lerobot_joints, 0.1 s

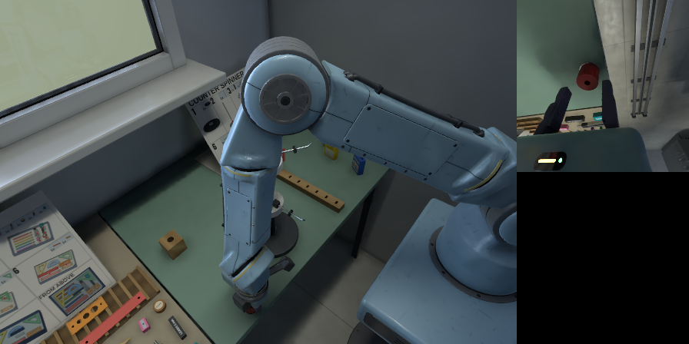R joints -36 57 12 117 -59 14 4, 366 308 54, 0 0 -100, -100 -1 0, 49. Torso joints 574. Base. Camera 126 475 738, 54 -49 -69, -73 -68 -8
{"j1.pos": -35.8, "j2.pos": 56.5, "j3.pos": 11.8, "j4.pos": 117.3, "j5.pos": -59.0, "j6.pos": 13.6, "j7.pos": 3.6, "grip.pos": 68, "t1.pos": 574.5, "forward.pos": 0.0, "left.pos": 0.0, "turn_left.pos": 0.0}

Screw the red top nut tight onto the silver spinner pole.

{"j1.pos": -37.4, "j2.pos": 58.8, "j3.pos": 9.3, "j4.pos": 116.2, "j5.pos": -59.3, "j6.pos": 11.0, "j7.pos": 5.3, "grip.pos": 68, "t1.pos": 574.5, "forward.pos": 0.0, "left.pos": 0.1, "turn_left.pos": 0.0}
